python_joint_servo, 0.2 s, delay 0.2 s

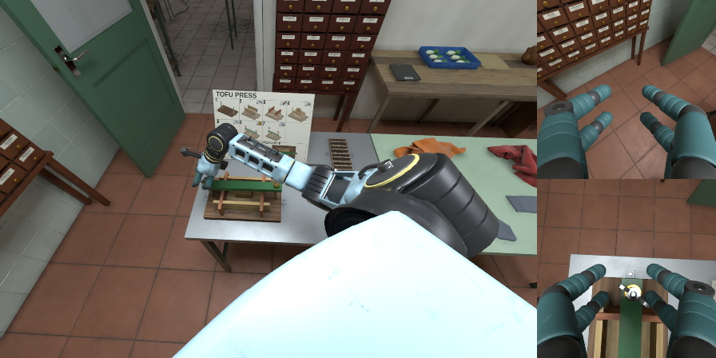R joints 25 22 -25 83 44 -72 61, 571 -152 163, 33 37 -87, 75 -67 0, 45, tips 19 -31 131, 19 30 131, -19 30 131, -19 -30 131. L joints -10 44 32 127 44 -76 103, 491 450 399, 78 11 -62, 14 -99 0, 34, tips 19 25 131, 19 -25 131, -19 -25 131, -19 25 131. Torso joints 869. Base. Head -42 55. Camera 108 -46 758, 42 -38 -82, -67 -74 0
right.servo_j([0.444, 0.381, -0.432, 1.451, 0.761, -1.254, 1.059])
right.gripper.move(0.045)
right.move_thumb(0.019, -0.031, 0.131)
right.move_index(0.019, 0.030, 0.131)
right.move_middle(-0.019, 0.030, 0.131)
right.move_ring(-0.019, -0.030, 0.131)
left.servo_j([-0.178, 0.760, 0.555, 2.216, 0.760, -1.321, 1.802])
left.gripper.move(0.034)
left.move_thumb(0.019, 0.025, 0.131)
left.move_index(0.019, -0.025, 0.131)
left.move_middle(-0.019, -0.025, 0.131)
left.move_ring(-0.019, 0.025, 0.131)
torso.move(0.869)
base.move(0.000, 0.000, 0.000)
head.move(-0.737, 0.965)

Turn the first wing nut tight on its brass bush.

right.servo_j([0.339, 0.422, -0.451, 1.625, 0.730, -1.265, 1.155])
right.gripper.move(0.046)
right.move_thumb(0.018, -0.031, 0.131)
right.move_index(0.019, 0.031, 0.131)
right.move_middle(-0.019, 0.033, 0.131)
right.move_ring(-0.019, -0.031, 0.131)
left.servo_j([-0.179, 0.759, 0.557, 2.215, 0.761, -1.320, 1.800])
left.move_index(0.019, -0.026, 0.131)
left.move_middle(-0.019, -0.026, 0.131)
left.move_ring(-0.019, 0.026, 0.131)
head.move(-0.736, 0.965)
